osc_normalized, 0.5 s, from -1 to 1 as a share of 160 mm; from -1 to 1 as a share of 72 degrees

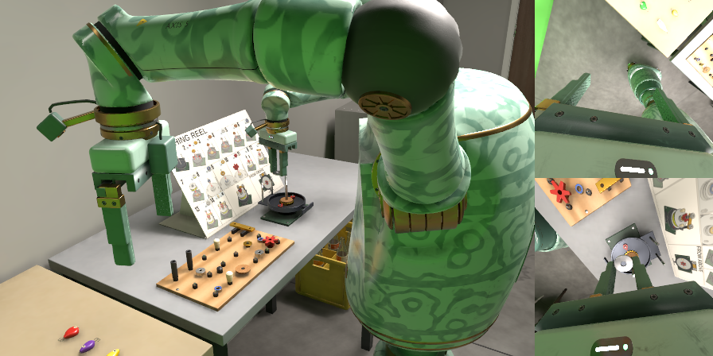R 357 -432 162, 0 0 -100, 79 -61 0, 30. L 390 372 401, 0 0 -100, 0 -100 0, 110. Base. Camera 148 848 670, 17 -91 -38, -98 -17 -4

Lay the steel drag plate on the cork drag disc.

[-0.080, -0.211, -0.048, 0.001, -0.001, -0.003, 0.63, 0.000, 0.000, 0.000, 0.000, 0.000, 0.000, -1.00, 0.000, 0.000, 0.000]
